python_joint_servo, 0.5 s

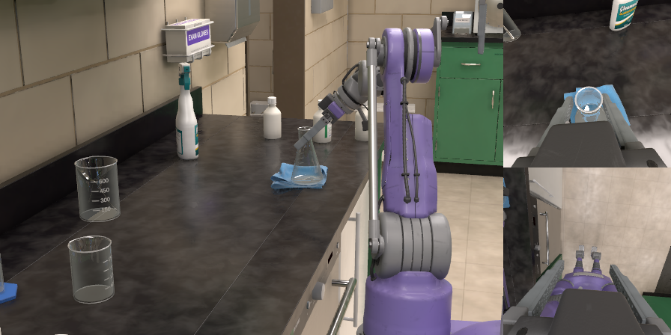R joints -34 13 43 -4 84 34, 348 40 369, 0 0 -100, 0 -100 0, 80. L joints 16 23 101 -43 74 83, 506 495 107, 0 70 -71, 100 0 0, 49. Torso joints 299. Camera -1242 85 578, 91 28 -29, 29 -96 -2
right.servo_j([-0.586, 0.223, 0.744, -0.068, 1.469, 0.589])
right.gripper.move(0.080)
left.servo_j([0.281, 0.398, 1.754, -0.747, 1.291, 1.453])
left.gripper.move(0.049)
torso.move(0.299)

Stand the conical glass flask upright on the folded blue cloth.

right.servo_j([-0.586, 0.222, 0.744, -0.068, 1.469, 0.588])
left.servo_j([0.255, 0.379, 1.741, -0.753, 1.309, 1.473])
left.gripper.move(0.062)
